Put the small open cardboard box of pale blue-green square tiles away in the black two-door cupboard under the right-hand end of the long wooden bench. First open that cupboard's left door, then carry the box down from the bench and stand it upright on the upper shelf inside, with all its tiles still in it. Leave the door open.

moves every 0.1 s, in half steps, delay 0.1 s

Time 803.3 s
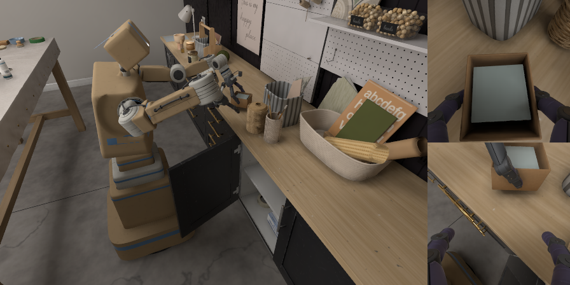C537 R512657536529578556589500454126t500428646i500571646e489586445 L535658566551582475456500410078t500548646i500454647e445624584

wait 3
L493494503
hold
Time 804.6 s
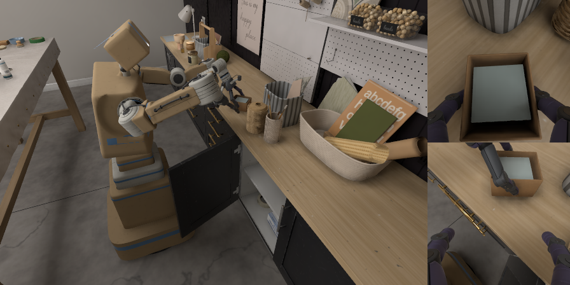C537 R512657536529578556589500454126t500428646i500571646e489586445 L535664566552582475456500410078t500548646i500454647e444630584

hold
hold
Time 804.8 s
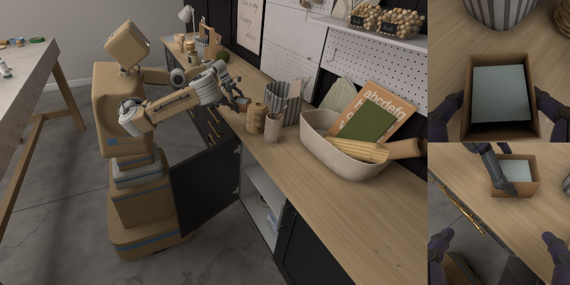C537 R512657536529578556589500454126t500428646i500571646e489586445 L534665566552582475456500410078t500548646i500454647e443631584

hold
L496500499t500491500i500514499
L496498499t500500501i500500501
Lt500502500i500498500
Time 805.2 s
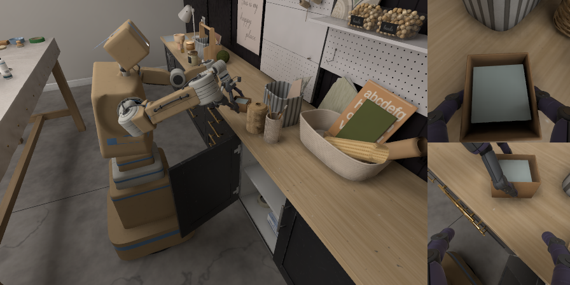C537 R512657536529578556589500454126t500428646i500571646e489586445 L534665566552582475456500410080t500549646i500453647e443631584

Lt500504500i500496500
Lt500509500i500490500
Lt500514499i500485499
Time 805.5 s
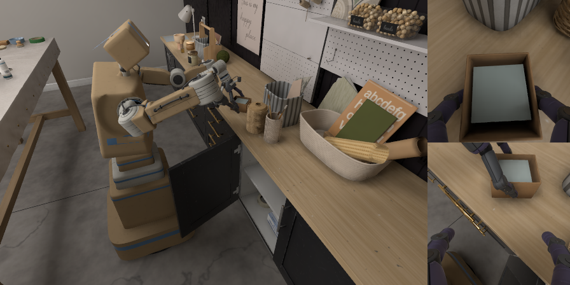C537 R512657536529578556589500454126t500428646i500571646e489586445 L534665566552582475456500410084t500551646i500451647e443631584

Lt500509500i500489500
L496494499t500503500i500495500
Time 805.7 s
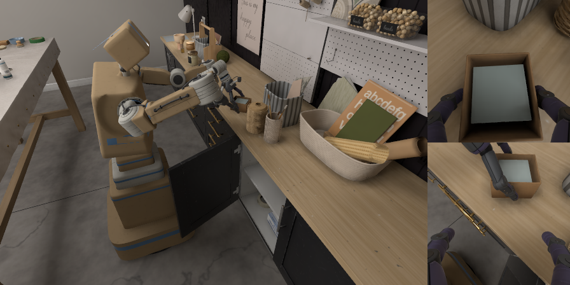C537 R512657536529578556589500454126t500428646i500571646e489586445 L534665566552582475456500410099t500559646i500443647e443631584

L496484501499500496500
R500496502 L495470503497500493500
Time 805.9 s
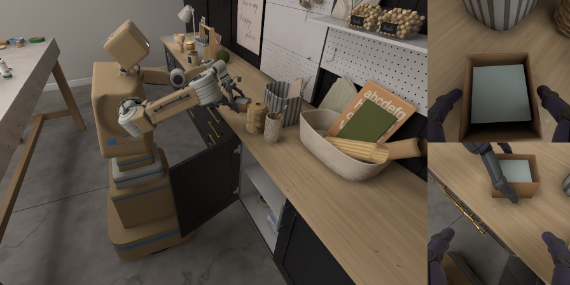C537 R512657536529578556589500454126t500428646i500571646e489586445 L535665566552582475456500410109t500563646i500438647e443631584

R506494509 L494454507494500491500
R512490519502500498500 L495440515493500486500
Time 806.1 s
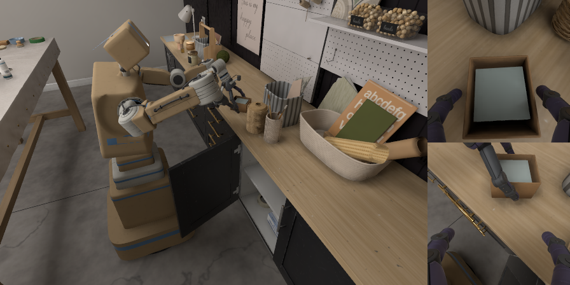C537 R512657536529578556589500454126t500428646i500571646e489586445 L535662567554580474456500410108t500562646i500438647e443631584

R526484530507500495500 L497440536492498482500
R537478538511500494500 L501448555490498478500
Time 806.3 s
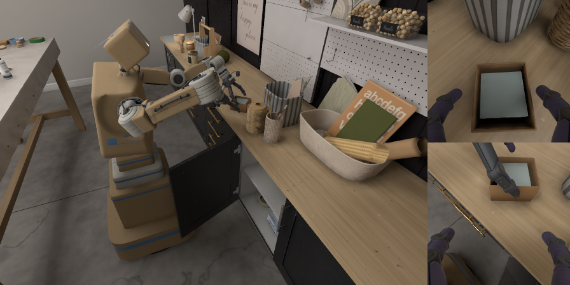C537 R514657538529578556589500454126t500428646i500571646e489586446 L535656568558577472456500410107t500562646i500438647e443631585

R547476540514498493500 L503454572487498475500
R548476536516496491500 L503460576486498477500
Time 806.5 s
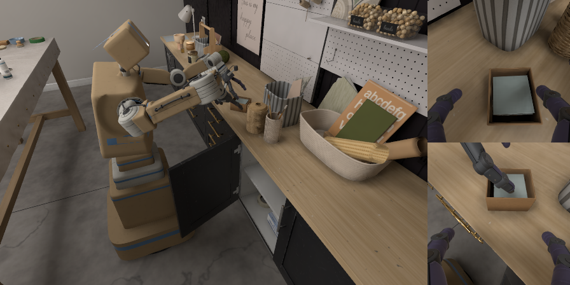C537 R518654543530575559589501454126t500428646i500571646e489587448 L535650574564571470457501410107t500562646i500438647e443632588

R541478529514496491500 L503466566490498480500
R530484521511498494500 L500472547493498484500
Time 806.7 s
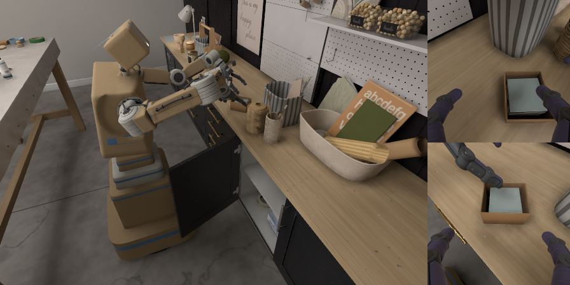C537 R523652547531571563589501455126t500428646i500571646e490589449 L536646582570563467458500409107t500562646i500438647e441633592

R514490509 L499484524
hold
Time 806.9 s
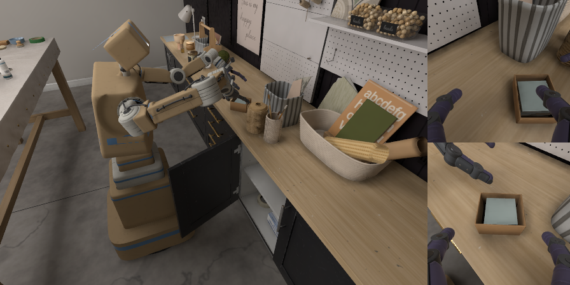C537 R527650549532568566590500456126t500428646i500571646e490591450 L537643588574558466459500409107t500562646i500438647e440633595

hold
hold
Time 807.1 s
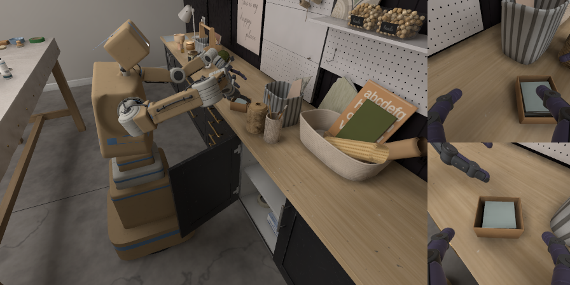C537 R528650550532567567590500456126t500428646i500571646e491591450 L537643589575557466459500409107t500562646i500438647e440632596

R498498500
hold
L497498495
hold
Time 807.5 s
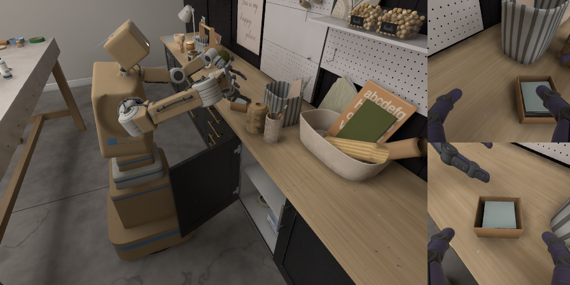C537 R528650550532567567590501456126t500428646i500571646e491591450 L537643589575557466459500409107t500562646i500438647e440632596

hold
hold
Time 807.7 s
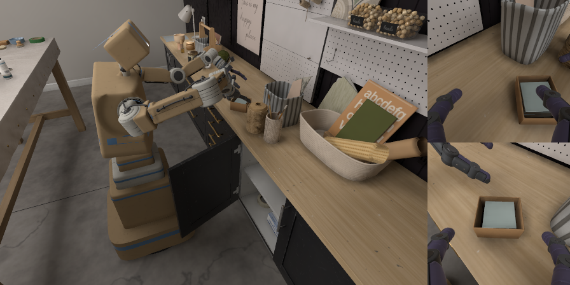C537 R528650550532567567590500456126t500428646i500571646e491591450 L537643588575557466459500409107t500562646i500438647e440633596

R505510513
R513522527500502498500
